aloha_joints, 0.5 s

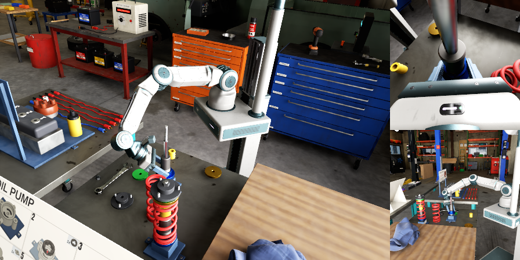R joints -6 78 45 61 -7 85 -126, 487 343 102, -73 23 -64, 30 96 0, 54. Torso joints 516. Base. Camera 772 1217 868, -36 -77 -52, -92 38 7
[-0.099, 1.359, 0.792, 1.069, -0.130, 1.488, -2.197, 0.49, 0.516, 0.000, 0.000, 0.000]

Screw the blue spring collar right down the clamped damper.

[0.194, 1.201, 0.834, 1.629, 0.128, 0.723, -1.906, 0.46, 0.516, 0.000, 0.000, 0.000]
